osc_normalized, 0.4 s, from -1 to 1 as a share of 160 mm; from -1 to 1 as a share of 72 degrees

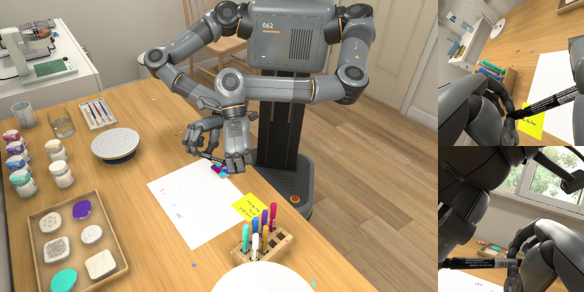R 608 -187 121, 70 -11 -71, 53 -58 62, 0, tips 15 33 107, 25 55 108, 6 44 65, -12 42 110. L 621 -68 119, -9 21 -97, -98 -20 5, 0, tips 16 -35 107, 25 -56 109, 6 -42 88, -14 -43 56. Camera 1234 50 708, -74 -21 -64, -24 97 -3

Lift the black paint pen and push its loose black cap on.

[0.004, 0.001, 0.000, 0.000, 0.000, 0.000, 1.00, 0.000, 0.000, 0.000, 0.000, 0.000, 0.000, 0.000, 0.000, 0.000, 0.000, 0.000, 0.000, -0.003, -0.010, -0.017, 0.000, 0.001, 0.001, 1.00, 0.000, 0.000, 0.000, 0.000, 0.000, 0.000, 0.000, 0.000, 0.000, 0.000, 0.000, 0.000]
